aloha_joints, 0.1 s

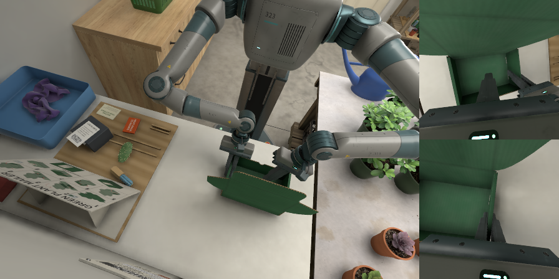R joints 65 20 -98 114 36 -88 97, 547 -15 27, 43 1 -90, 2 -100 0, 9. L joints 86 45 -104 117 73 -55 80, 563 128 126, 18 -33 -93, 2 -94 34, 0. Torso joints 808. Base. Camera 929 -10 875, -51 -14 -85, -35 94 5
[1.499, 0.777, -1.813, 2.050, 1.282, -0.966, 1.395, 0.00, 1.136, 0.345, -1.706, 1.985, 0.636, -1.539, 1.697, 0.07, 0.808, 0.000, 0.000, 0.000]

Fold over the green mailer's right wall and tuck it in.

[1.430, 0.676, -1.753, 1.916, 1.442, -0.855, 1.278, 0.00, 1.132, 0.341, -1.708, 1.977, 0.636, -1.541, 1.699, 0.06, 0.808, 0.000, 0.000, 0.000]
